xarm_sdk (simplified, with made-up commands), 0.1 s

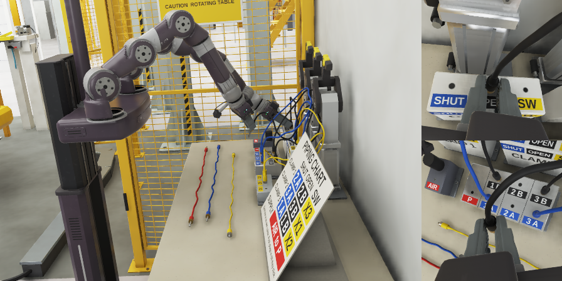R 530 99 197, 35 39 -85, 49 -85 -19, 13. L 694 288 136, 80 -10 -60, -12 -99 1, 16. Base. Camera 521 -1586 702, -8 95 -31, 99 6 -8
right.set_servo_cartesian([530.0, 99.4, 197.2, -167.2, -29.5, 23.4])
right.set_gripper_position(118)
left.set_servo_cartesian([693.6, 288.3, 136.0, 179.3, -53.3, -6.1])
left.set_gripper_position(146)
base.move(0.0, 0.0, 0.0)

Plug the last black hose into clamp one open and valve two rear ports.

right.set_servo_cartesian([530.2, 99.4, 197.2, -167.2, -29.5, 23.4])
right.set_gripper_position(2)
left.set_servo_cartesian([692.3, 288.1, 135.7, 179.2, -53.2, -6.0])
left.set_gripper_position(258)
base.move(-0.1, 0.1, 0.0)
